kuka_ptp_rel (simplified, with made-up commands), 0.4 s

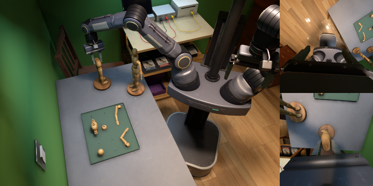R joints 51 27 -46 76 26 72 -146, 142 -679 207, 9 10 -99, 74 -67 0, 33. L joints -41 19 1 59 -17 115 37, 371 71 547, 0 0 -100, 0 -100 0, 110. Torso joints 582. Base. Camera 971 -83 1088, -60 -23 -77, -35 94 -1

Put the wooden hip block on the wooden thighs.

R: PTP_REL {A1 0.34, A2 0.62, A3 0.12, A4 0.37, A5 0.53, A6 -0.75, A7 -0.50}
R: GRIP(0.0)
L: PTP_REL {A1 -0.05, A2 0.09, A3 0.01, A4 -0.02, A5 -0.01, A6 -0.02, A7 0.07}
